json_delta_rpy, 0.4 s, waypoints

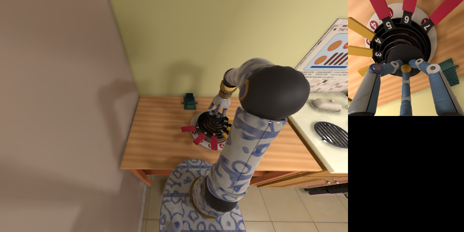R 460 -101 166, 1 1 -100, 89 46 1, 15, tips 0 -16 146, 14 8 147, -12 7 146. Base. Head 0 52. Camera 16 150 707, 62 0 -78, 0 -100 0

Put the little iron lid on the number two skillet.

{"arm": {"position": {"x": -6.2, "y": -17.8, "z": 0.8}, "rotation": {"roll": -0.3, "pitch": 0.2, "yaw": 0.0}, "grip": 0.00, "thumb": {"thumb_x": 0.0, "thumb_y": 20.8, "thumb_z": -11.8}, "index": {"index_x": -27.0, "index_y": -16.6, "index_z": -18.9}, "middle": {"middle_x": 24.6, "middle_y": -14.9, "middle_z": -17.5}}, "base": {"forward": 0.0, "left": 0.1, "turn_left": 0.0}}
